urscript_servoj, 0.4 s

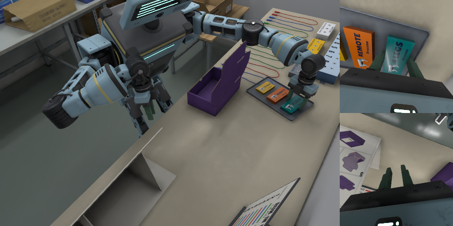R joints 127 55 -69 128 97 -104 28, 429 -230 174, 19 1 -98, -70 71 -13, 26. L joints 125 31 -104 34 109 -85 -89, 685 384 21, -1 -13 -99, 100 -2 -1, 58. Torso joints 316. Base. Camera 1066 -569 913, -58 39 -72, 61 79 -7
servoj([2.2186, 0.9518, -1.1990, 2.2305, 1.6854, -1.8226, 0.4931]) # right
rq_move(196) # right
servoj([2.1800, 0.5348, -1.8100, 0.5989, 1.9012, -1.4758, -1.5533]) # left
rq_move(121) # left
set_torso([0.316])
set_base([0.000, 0.000, 0.0000])

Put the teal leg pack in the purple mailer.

servoj([2.2303, 0.5427, -1.7923, 0.6129, 1.8872, -1.5314, -1.5383]) # left
rq_move(144) # left
set_base([0.000, 0.000, 0.0001])
